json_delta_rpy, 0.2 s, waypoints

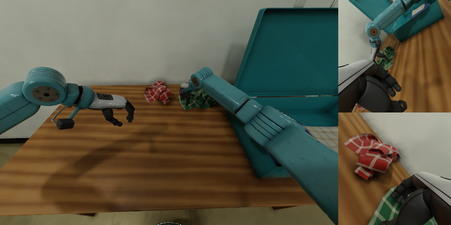R 734 -89 38, 0 0 -100, 96 27 0, 51, tips 15 14 125, 21 80 125, 4 80 125. L 488 164 142, 5 -7 -100, -56 83 -9, 20, tips 15 -29 124, 21 -64 125, 4 -64 125. Base. Head 0 46. Camera 204 0 478, 70 0 -72, 0 -100 0

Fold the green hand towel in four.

{"right": {"position": {"x": 4.1, "y": 0.6, "z": -18.6}, "rotation": {"roll": 0.0, "pitch": 0.1, "yaw": 0.7}, "grip": 0.54, "thumb": {"thumb_x": -0.2, "thumb_y": -0.2, "thumb_z": 0.0}, "index": {"index_x": 0.0, "index_y": 0.2, "index_z": 0.0}, "middle": {"middle_x": 0.0, "middle_y": 0.1, "middle_z": 0.0}}, "left": {"grip": 0.22, "thumb": {"thumb_x": 0.1, "thumb_y": 0.0, "thumb_z": 0.0}, "index": {"index_x": 0.1, "index_y": -0.8, "index_z": -0.3}, "middle": {"middle_x": 0.0, "middle_y": -0.4, "middle_z": 0.0}}, "base": {"forward": 0.0, "left": -0.2, "turn_left": 0.0}, "head": {"pan": 0.0, "tilt": -0.1}}
